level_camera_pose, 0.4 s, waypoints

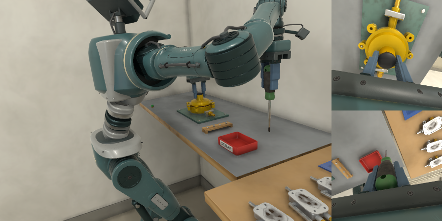R 287 151 652, -1 100 -2, 15 -2 -99, 32. L 143 278 1138, 0 100 0, -93 0 -36, 37. Base. Camera 380, -3 29 96, 99 11 0
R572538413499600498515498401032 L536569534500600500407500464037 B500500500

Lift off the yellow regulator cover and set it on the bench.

R572538413499600498515498401000 L536559536501600500407501464001
